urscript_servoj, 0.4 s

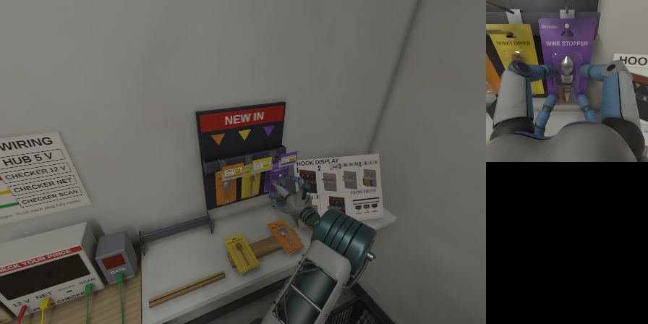R joints -51 97 49 99 -80 -17 79, 713 21 220, 91 41 1, 30 -64 -71, 67, tips 0 -43 156, 43 0 157, 0 43 157, -43 0 157. Torso joints 581. Base. Camera 31 164 728, 87 1 -50, 1 -100 0
servoj([-0.8974, 1.6994, 0.8533, 1.7197, -1.3925, -0.2962, 1.3778])
rq_move(149)
set_thumb([0.000, -0.043, 0.156])
set_index([0.043, 0.000, 0.157])
set_middle([0.000, 0.043, 0.157])
set_ring([-0.043, 0.000, 0.157])
set_torso([0.581])
set_base([0.000, 0.000, 0.0000])

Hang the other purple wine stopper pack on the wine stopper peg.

servoj([-0.8939, 1.6471, 0.9416, 1.6338, -1.4234, -0.3738, 1.3626])
rq_move(172)
set_thumb([0.000, -0.023, 0.150])
set_index([0.014, 0.000, 0.146])
set_middle([0.000, 0.014, 0.146])
set_ring([-0.014, 0.000, 0.146])
set_torso([0.578])
